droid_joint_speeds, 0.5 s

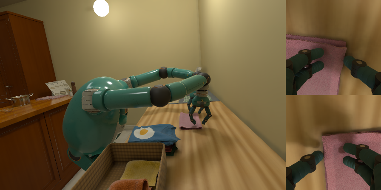R joints 118 35 -69 62 94 -99 -127, 594 -34 817, -14 1 -99, -99 -1 14, 30, tips 0 -25 146, 12 23 147, -12 22 146. L joints 125 58 -94 75 -63 81 40, 595 164 812, -14 -15 -98, 99 0 -14, 30, tips 0 25 145, 12 -23 147, -12 -22 147. Torso joints 322. Base. Camera 512 -887 1156, -24 95 -18, 97 22 -12

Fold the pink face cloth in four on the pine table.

[0.03, -0.06, 0.00, -0.17, -0.02, -0.01, -0.10, 0.71, 0.000, 0.000, 0.000, 0.000, 0.000, 0.000, 0.000, -0.002, 0.000, 0.00, -0.06, 0.01, -0.15, 0.01, 0.05, -0.07, 0.71, 0.000, -0.003, 0.001, 0.000, 0.002, 0.000, 0.000, 0.002, 0.001, 0.000, 0.000, 0.000, 0.000]
